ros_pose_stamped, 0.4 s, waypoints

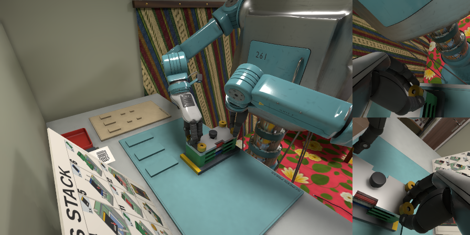R 455 -25 98, 0 -1 -100, 27 96 -1, 19, tips 14 30 124, 24 64 125, 6 64 124. L 313 29 97, 0 0 -100, 74 67 0, 18, tips 17 -30 124, 24 -63 125, 6 -63 124. Base. Camera 752 322 443, -49 -70 -52, -82 57 0
right_pose: {position: {x: 0.4546, y: -0.0251, z: 0.0976}, orientation: {x: -0.136, y: -0.991, z: 0.006, w: 0.001}}
right_gripper: {position: 0.0186}
right_thumb: {thumb_x: 0.0139, thumb_y: 0.0303, thumb_z: 0.1237}
right_index: {index_x: 0.0243, index_y: 0.0640, index_z: 0.1252}
right_middle: {middle_x: 0.0061, middle_y: 0.0639, middle_z: 0.1245}
left_pose: {position: {x: 0.3132, y: 0.0290, z: 0.0975}, orientation: {x: 0.407, y: 0.914, z: 0.002, w: 0.001}}
left_gripper: {position: 0.0178}
left_thumb: {thumb_x: 0.0166, thumb_y: -0.0301, thumb_z: 0.1240}
left_index: {index_x: 0.0239, index_y: -0.0627, index_z: 0.1250}
left_middle: {middle_x: 0.0062, middle_y: -0.0631, middle_z: 0.1245}
base: {forward: 0.0000, left: 0.0000, turn_left: 0.000}

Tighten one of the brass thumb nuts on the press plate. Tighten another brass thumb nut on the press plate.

right_pose: {position: {x: 0.4539, y: -0.0248, z: 0.0984}, orientation: {x: -0.152, y: -0.988, z: 0.002, w: 0.000}}
right_gripper: {position: 0.0237}
right_thumb: {thumb_x: 0.0139, thumb_y: 0.0280, thumb_z: 0.1240}
right_index: {index_x: 0.0234, index_y: 0.0679, index_z: 0.1254}
right_middle: {middle_x: 0.0060, middle_y: 0.0662, middle_z: 0.1246}
left_pose: {position: {x: 0.3133, y: 0.0276, z: 0.0989}, orientation: {x: 0.423, y: 0.906, z: 0.001, w: 0.002}}
left_gripper: {position: 0.0239}
left_thumb: {thumb_x: 0.0163, thumb_y: -0.0276, thumb_z: 0.1242}
left_index: {index_x: 0.0236, index_y: -0.0653, index_z: 0.1251}
left_middle: {middle_x: 0.0059, middle_y: -0.0667, middle_z: 0.1248}
